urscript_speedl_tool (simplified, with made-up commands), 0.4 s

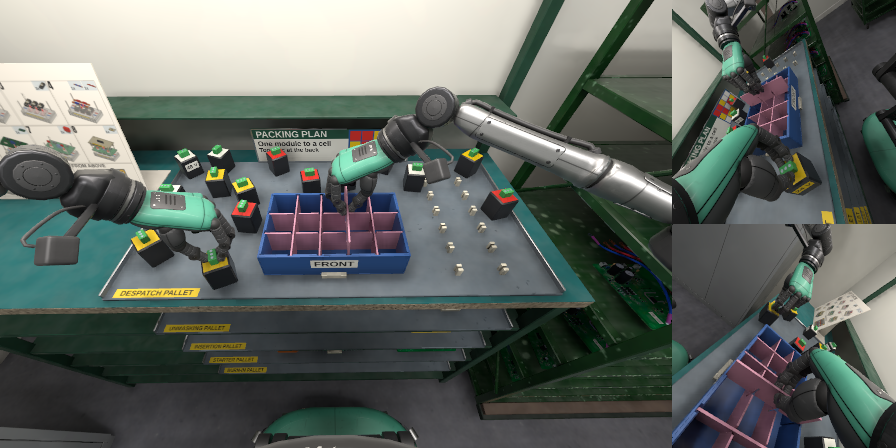R 22 343 348, -8 99 7, -100 -8 -3, 0, tips 15 39 124, 23 53 125, 6 53 125, -10 43 58, -22 41 53. L -212 359 248, -1 100 0, -91 -1 -41, 9, tips 15 -35 124, 23 -59 125, 6 -59 125, -10 -43 56, -22 -42 51. Base. Head -1 43. Camera 461, 0 75 66, 100 0 0

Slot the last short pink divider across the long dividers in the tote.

right: speedl(in_tool([-0.004, -0.003, 0.018, 0.00, 0.07, 0.00]), a=5)
right: rq_move(255)
right: set_thumb([0.000, 0.000, 0.000])
right: set_index([0.000, 0.000, 0.000])
right: set_middle([0.000, 0.000, 0.000])
right: set_ring([0.000, 0.000, 0.000])
right: set_little([0.000, 0.000, 0.000])
left: speedl(in_tool([0.000, 0.000, 0.000, 0.00, 0.00, 0.00]), a=5)
left: rq_move(255)
left: set_thumb([0.000, 0.000, 0.000])
left: set_index([0.000, 0.000, 0.000])
left: set_middle([0.000, 0.000, 0.000])
left: set_ring([0.000, 0.000, 0.000])
left: set_little([0.000, 0.000, 0.000])
set_base([0.000, 0.000, 0.000])
set_head([0.00, 0.00])
